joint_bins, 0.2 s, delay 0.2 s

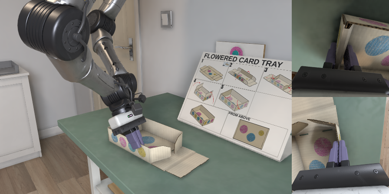R joints -32 33 -63 99 -46 -73 -47, 1 -218 46, 40 -31 -86, -68 -73 -5, 1. L joints -39 -6 -47 79 -37 -59 -75, -54 -63 20, 0 0 -100, 73 -69 0, 21. Torso joints 705. Base. Camera 86 -909 417, -7 95 -30, 100 7 -3

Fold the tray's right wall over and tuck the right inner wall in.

128 128 128 128 128 128 128 7 126 130 128 131 130 128 126 37 128 128 128 128
